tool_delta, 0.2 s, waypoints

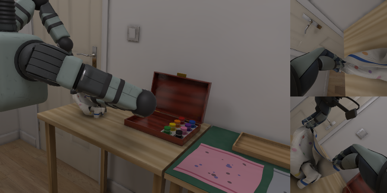R -200 340 1085, 5 80 59, 7 -59 80, 0, tips 12 36 104, 18 41 105, 3 40 106, -10 38 102. L -345 350 1184, 0 100 0, -1 0 -100, 0, tips 12 -39 105, 19 -45 106, 3 -40 105, -10 -38 103. Base. Camera 470, 2 30 95, 100 -8 0

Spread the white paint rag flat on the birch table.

R498499492510501499500t507539472i497476485m503485491r500500500 L500502491500500506500t508457470i495530483m502513492r500500500
